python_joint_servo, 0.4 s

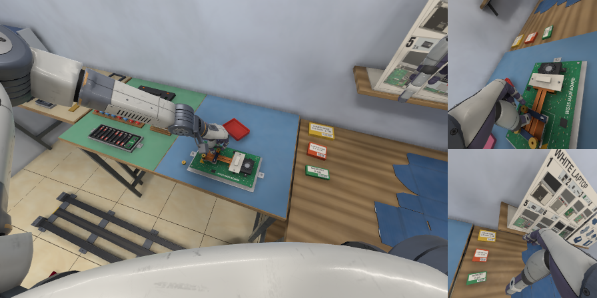R joints 130 83 -94 121 -107 114 -102, 411 -449 367, 0 0 -100, 62 -79 0, 96, tips 15 -12 123, 21 106 124, 4 106 125, -13 107 122, -28 104 102. L joints 108 18 -134 104 74 -14 33, 496 -18 59, 1 0 -100, -40 92 0, 11, tips 15 -28 125, 15 -65 126, 7 -43 74, -10 -41 66, -22 -39 60. Torso joints 693. Base. Head -5 54. Camera 123 -6 575, 59 -5 -81, -9 -100 0
right.servo_j([2.265, 1.449, -1.649, 2.119, -1.867, 1.995, -1.788])
right.gripper.move(0.096)
right.move_thumb(0.015, -0.012, 0.123)
right.move_index(0.021, 0.106, 0.124)
right.move_middle(0.004, 0.106, 0.125)
right.move_ring(-0.013, 0.107, 0.122)
right.move_little(-0.028, 0.104, 0.102)
left.servo_j([1.880, 0.311, -2.342, 1.819, 1.288, -0.249, 0.576])
left.gripper.move(0.011)
left.move_thumb(0.015, -0.028, 0.125)
left.move_index(0.015, -0.065, 0.126)
left.move_middle(0.007, -0.043, 0.074)
left.move_ring(-0.010, -0.041, 0.066)
left.move_little(-0.022, -0.039, 0.060)
torso.move(0.693)
base.move(0.000, 0.000, 0.000)
head.move(-0.088, 0.941)

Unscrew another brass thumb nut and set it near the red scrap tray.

right.servo_j([2.265, 1.456, -1.649, 2.119, -1.868, 1.993, -1.794])
left.servo_j([1.696, 0.429, -2.094, 1.741, 1.717, -0.447, -0.173])
left.move_thumb(0.015, -0.029, 0.124)
left.move_middle(0.007, -0.044, 0.073)
left.move_little(-0.021, -0.039, 0.059)
